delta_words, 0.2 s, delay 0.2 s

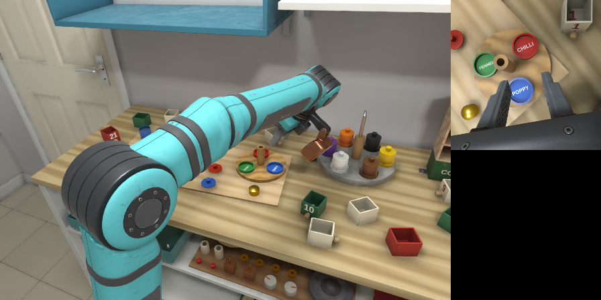R 135 516 806, -33 87 37, 76 0 65, 40. Camera 641, -3 57 82, 100 6 0

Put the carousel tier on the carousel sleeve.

R left 56 down 1 away 11 tipaway 7 ccw 3 tipleft 6
